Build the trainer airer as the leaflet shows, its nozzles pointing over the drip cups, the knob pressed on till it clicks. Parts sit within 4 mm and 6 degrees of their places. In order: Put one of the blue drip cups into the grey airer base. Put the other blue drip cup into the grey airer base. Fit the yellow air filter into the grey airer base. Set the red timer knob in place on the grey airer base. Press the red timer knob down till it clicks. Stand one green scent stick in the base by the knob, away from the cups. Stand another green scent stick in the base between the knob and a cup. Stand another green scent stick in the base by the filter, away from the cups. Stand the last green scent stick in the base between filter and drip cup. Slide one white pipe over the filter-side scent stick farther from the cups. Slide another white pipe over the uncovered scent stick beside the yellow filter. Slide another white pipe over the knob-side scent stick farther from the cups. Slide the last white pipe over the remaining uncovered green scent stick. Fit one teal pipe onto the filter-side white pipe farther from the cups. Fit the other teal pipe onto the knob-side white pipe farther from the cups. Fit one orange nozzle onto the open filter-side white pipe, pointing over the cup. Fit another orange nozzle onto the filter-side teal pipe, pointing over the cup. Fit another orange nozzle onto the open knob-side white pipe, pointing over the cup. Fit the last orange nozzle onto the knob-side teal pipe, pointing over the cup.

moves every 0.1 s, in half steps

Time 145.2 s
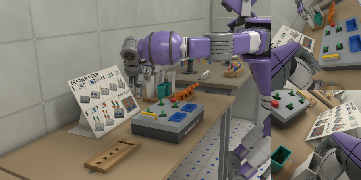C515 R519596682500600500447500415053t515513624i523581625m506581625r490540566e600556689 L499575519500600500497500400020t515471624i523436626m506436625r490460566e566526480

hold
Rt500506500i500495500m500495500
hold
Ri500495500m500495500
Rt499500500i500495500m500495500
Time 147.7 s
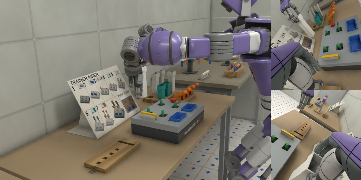C515 R504568612504599490446494416041t515519624i524575625m506575625r490543556e575551664 L499575519500600500497500400020t515471624i523436626m506436625r490460566e566526480

R513474374494500500500
R516474371493500498500
R515480382
R514488397496500499500
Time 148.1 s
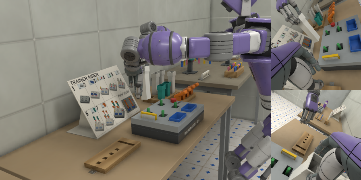C515 R507563586505599487446492416041t515519624i524575625m506575625r490543556e570549652 L499575519500600500497500400020t515471624i523436626m506436625r490460566e566525480

R512504423
R507526462
R503532489498500501500
R500520500
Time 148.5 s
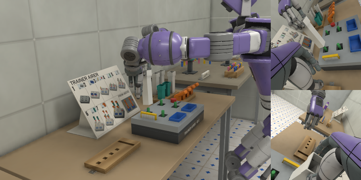C515 R509566575505599485446490416041t515519624i524575625m506575625r490543556e569552646 L499575519500600500497500400020t515471624i523436626m506436625r490460566e566525480

hold
hold
R500508500
R498520501
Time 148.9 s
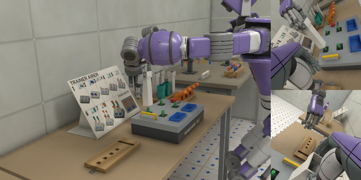C515 R509567575505599485446490416041t515519624i524575625m506575625r490543556e570553646 L499575519500600500497500400020t515471624i523436626m506436625r490460566e566525480

R498528501
R497530499502498499500
R499528498
R499524498
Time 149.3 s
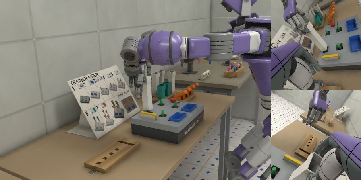C515 R508573575505599486447491416041t515519624i524575625m506575625r490543556e570555646 L499575519500600500497500400020t515471624i523436626m506436625r490460566e566525480

R500520500
R501514502
R499508504
R499502504
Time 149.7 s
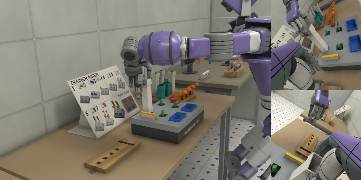C515 R508576576505599486447491416041t515519624i524575625m506575625r490543556e571557646 L499575519500600500497500400020t515471624i523436626m506436625r490460566e566525480

R499502504
R499502504502500499500
R502506493507500502500
R506508479514500504500
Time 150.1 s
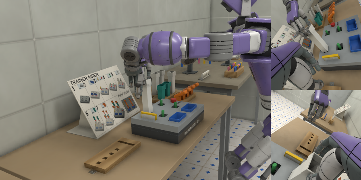C515 R508577576505599488447492416041t515519624i524575625m506575625r490543556e571557646 L499575519500600500497500400020t515471624i523436626m506436625r490460566e566525480

R511514467519500507500
R512518465521500508500
R509522474516500505500
R503522491
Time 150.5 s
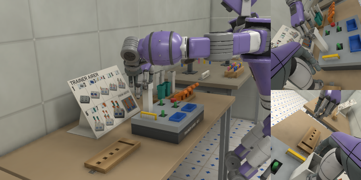C515 R510581570500600501447501415041t515519624i524575625m506575625r490543556e570556642 L499575519500600500497500400020t515471624i523436626m506436625r490460566e566525480

R500516500500500500500
R501510502
R500504500
hold
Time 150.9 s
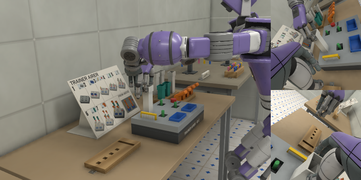C515 R510583570500600501447501415041t515519624i524575625m506575625r490543556e570557642 L499575519500600500497500400020t515471624i523436626m506436625r490460566e566525480

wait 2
Rt501516497i499492499m500492498
Rt500499500i500499500m500499500
Ri500501500m500501500
Rt500499500i500502500m500502500
Rt500499500i500503500m500503500
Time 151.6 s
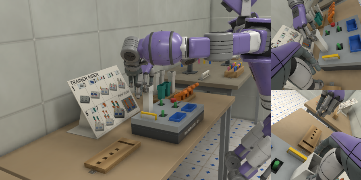C515 R510583570500600501447501415046t515516624i524577625m506577625r490543556e570557642 L499575519500600500497500400020t515471624i523436626m506436625r490460566e566525480

Rt500498500i500503500m500503500
Rt500494500i500505500m500505500r500499504
Rt500496500i500503500m500503500r500498506
Rt500498500r500497507
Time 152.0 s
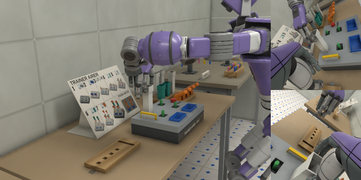C515 R510583570500600501447501415055t515512624i524581625m506581625r490541560e570557642 L499575519500600500497500400020t515471624i523436626m506436625r490460566e566525480

Rr500499505
Rr500500504
Rr500500503
R500486500
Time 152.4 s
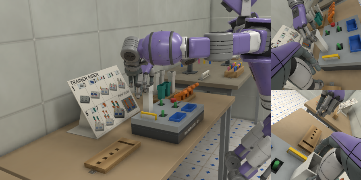C515 R510583570501600501447501415054t515512624i524581625m506581625r490540565e570557642 L499575519500600500497500400020t515471624i523436626m506436625r490460566e566525480

R500466500
R502440512
R506422538e491460530
R510432572
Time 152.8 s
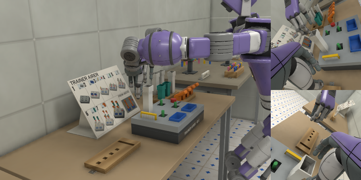C515 R511570575500600501447501415054t515512624i524581625m506581625r490540566e569552644 L499575519500600500497500400020t515471624i523436626m506436625r490460566e566526480

R514472605
R518506624
R519518634
R519520634
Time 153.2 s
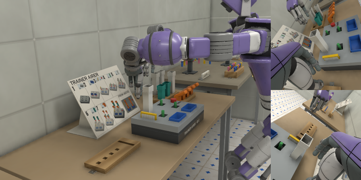C515 R514571600500600500447500415054t515512624i524581625m506581625r490540566e575554661 L499575519500600500497500400020t515471624i523436626m506436625r490460566e566526480

R519520634
R518520633
R518520633
R518520633e559500569
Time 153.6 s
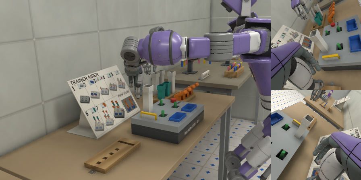C515 R519575628500600500447500415054t515512624i524581625m506581625r490540566e587557677 L499575519500600500497500400020t515471624i523436626m506436625r490460566e566526480

R518518631
R518518631
R518518633500502500500
R518520631
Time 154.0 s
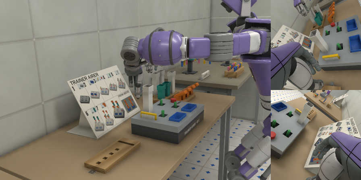C515 R522578655500600500447500415054t515512624i524581625m506581625r490540566e598556689 L499575519500600500497500400020t515471624i523436626m506436625r490460566e566526480

R518520633
R518520633
R518518633
R517520627
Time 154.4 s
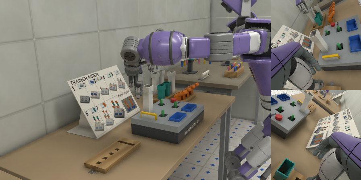C515 R526582682500600499446499416054t515512624i524581625m506581625r490540566e606554694 L499575519500600500497500400020t515471624i523436626m506436625r490460566e566526480

R516520617
R512530586
R507544548
R502554520
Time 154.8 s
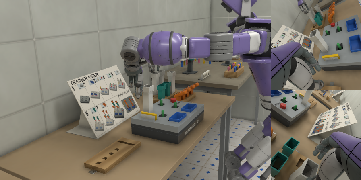C515 R529590697500600500446500416054t515512624i524581625m506581625r490540566e606552695 L499575519500600500497500400020t515471624i523436626m506436625r490460566e566526480

R499550504
R500536500
R500516500
R500504500
